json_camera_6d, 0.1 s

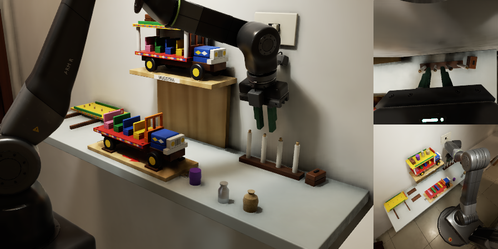R 202 2 971, 18 85 50, 75 21 -62, 24. Base. Camera 1222, 1 -95 -32
{"arm": {"position": [0.202, 0.002, 0.971], "rotation": [0.633, -0.487, 0.602, 0.754, 0.211, -0.622], "gripper": 0.024}, "base": [0.000, 0.000, 0.000]}

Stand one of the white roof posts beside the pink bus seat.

{"arm": {"position": [0.200, 0.021, 0.979], "rotation": [0.633, -0.486, 0.603, 0.754, 0.212, -0.622], "gripper": 0.024}, "base": [0.000, 0.000, 0.000]}
